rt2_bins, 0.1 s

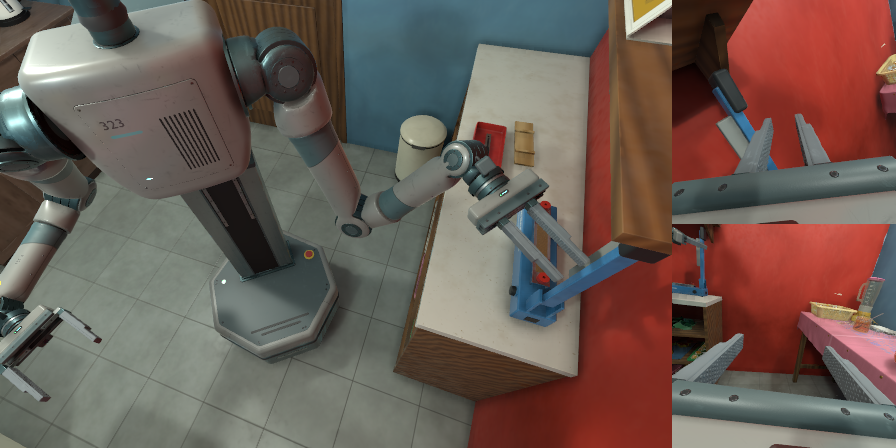R 323 -403 77, 74 67 -7, 67 -74 0, 128. L 539 576 332, 98 18 -8, 15 -93 -33, 36. Base. Camera 648 173 841, -53 12 -84, 31 95 -6

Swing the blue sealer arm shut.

0 128 128 128 128 128 128 0 138 126 140 133 127 137 183 128 128 128
